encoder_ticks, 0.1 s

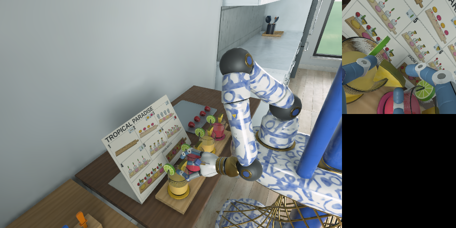R joints -50 47 36 132 -104 92 -120, 332 329 132, 93 2 -36, 12 -96 27, 52, tips 0 -45 146, 15 11 146, -33 18 147. Torso joints 591. Base. Camera 51 805 691, 49 -70 -52, -83 -56 -4
1478,2586,2462,3549,867,3098,686,52,0,-45,146,15,11,146,-33,18,147,591,0,0,2048

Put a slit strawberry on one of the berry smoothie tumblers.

1478,2586,2462,3549,867,3098,686,51,0,-45,146,16,10,146,-33,19,147,591,0,0,2048
